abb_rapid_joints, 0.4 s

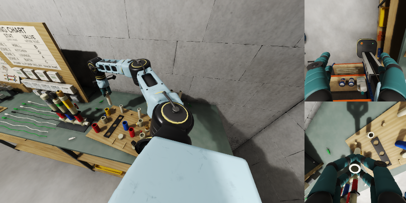R joints 96 61 -105 54 -84 79 30, 544 -545 207, 9 -5 -99, -79 61 -10, 0, tips 19 -4 130, 19 7 130, -19 6 130, -19 -5 130. L joints 133 78 -95 134 -56 109 -28, 292 259 396, 0 0 -100, 0 -100 0, 112, tips 19 66 131, 19 -66 131, -19 -66 131, -19 66 131. Torso joints 777. Base. Head -74 43. Camera 76 -81 662, 19 -71 -68, -96 -27 0
T_ROB_R: MoveAbsJ [96.5,61.0,-105.3,53.6,-84.0,78.6,29.9], vmax, fine, tool0;
T_ROB_R: g_MoveTo 0.0;
T_ROB_R: Set_thumb [19.0,-4.4,129.7];
T_ROB_R: Set_index [18.6,6.6,129.7];
T_ROB_R: Set_middle [-18.6,6.0,130.3];
T_ROB_R: Set_ring [-18.6,-5.0,130.4];
T_ROB_L: MoveAbsJ [133.4,77.5,-95.5,134.0,-56.4,109.1,-28.1], vmax, fine, tool0;
T_ROB_L: g_MoveTo 111.7;
T_ROB_L: Set_thumb [18.6,66.1,131.0];
T_ROB_L: Set_index [18.6,-66.1,131.0];
T_ROB_L: Set_middle [-18.6,-66.1,131.0];
T_ROB_L: Set_ring [-18.6,66.1,131.0];
Set_torso [776.6];
Set_base [0.0,0.0,0.0];
Set_head [-74.5,42.8];

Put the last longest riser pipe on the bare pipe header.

T_ROB_R: MoveAbsJ [97.4,62.8,-105.3,55.6,-84.6,79.3,30.1], vmax, fine, tool0;
T_ROB_R: Set_thumb [19.0,1.6,125.7];
T_ROB_R: Set_index [18.6,-5.4,123.1];
T_ROB_R: Set_middle [-18.6,-7.1,122.3];
T_ROB_R: Set_ring [-18.6,7.5,122.4];
Set_base [-0.1,0.0,0.0];
Set_head [-74.3,42.8];
